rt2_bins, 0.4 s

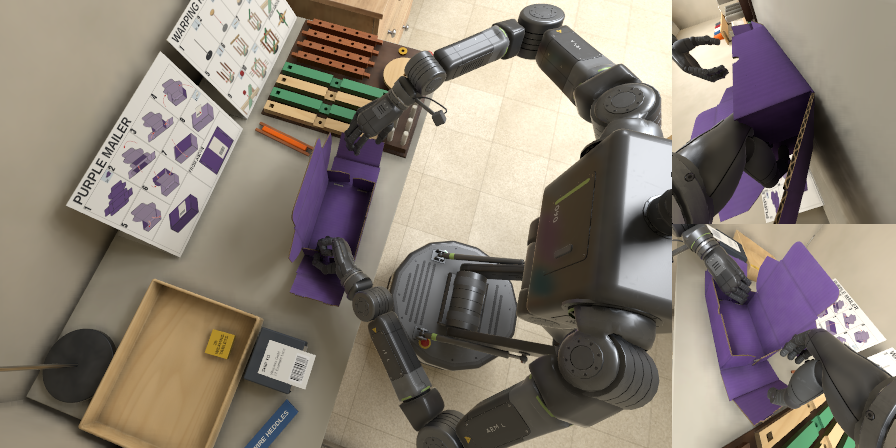R 472 -184 139, 15 12 -98, 66 73 19, 56, tips 15 11 124, 21 82 126, 4 84 125, -12 83 122, -27 83 111. L 529 102 45, 92 5 -40, -5 100 -1, 0, tips 17 -38 105, 19 -51 108, 7 -45 62, -10 -43 56, -22 -42 51. Base. Camera 400 316 999, 9 -30 -95, -95 -30 0

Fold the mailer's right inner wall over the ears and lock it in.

0 139 96 124 127 118 182 138 128 130 128 128 126 128 128 126 128 128 126 128 128 126 128 128 128 128 128 128 128 255 128 128 128 128 128 128 128 128 128 128 128 128 128 128 128 128 128 128
